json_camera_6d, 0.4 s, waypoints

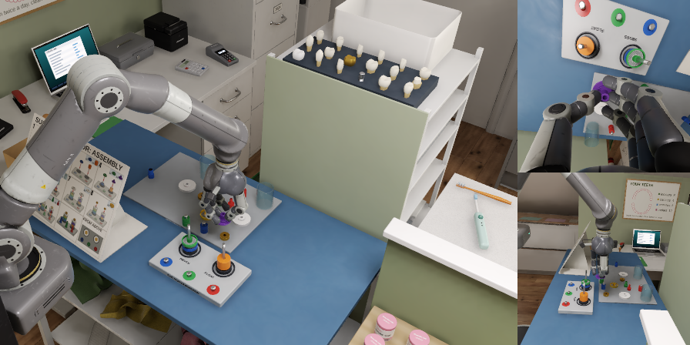R -98 113 1628, -8 75 66, -91 -33 27, 10, tips 0 -16 176, 30 7 176, 0 17 179, -30 8 176. Base. Camera 1274, 4 -78 -63
{"arm": {"position": [-0.098, 0.113, 1.628], "rotation": [-0.413, 0.574, -0.707, -0.907, -0.327, 0.265], "gripper": 0.010, "thumb": [0.000, -0.016, 0.176], "index": [0.030, 0.007, 0.176], "middle": [0.000, 0.017, 0.179], "ring": [-0.030, 0.008, 0.176]}, "base": [0.000, 0.000, 0.000]}

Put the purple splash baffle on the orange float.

{"arm": {"position": [-0.094, 0.164, 1.554], "rotation": [-0.555, 0.506, -0.661, -0.825, -0.433, 0.362], "gripper": 0.000, "thumb": [0.000, -0.008, 0.172], "index": [0.030, 0.007, 0.176], "middle": [0.000, 0.006, 0.175], "ring": [-0.030, 0.007, 0.176]}, "base": [0.000, 0.000, 0.000]}
